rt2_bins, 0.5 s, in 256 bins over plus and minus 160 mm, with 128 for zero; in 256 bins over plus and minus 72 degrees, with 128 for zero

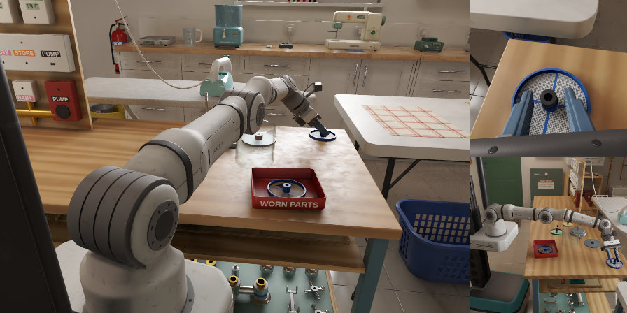R 903 -209 23, 33 -63 -70, -89 -46 0, 36. Base. Camera -239 -246 431, 86 28 -43, 31 -95 2

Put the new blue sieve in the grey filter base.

0 127 128 128 128 128 128 255 128 128 128
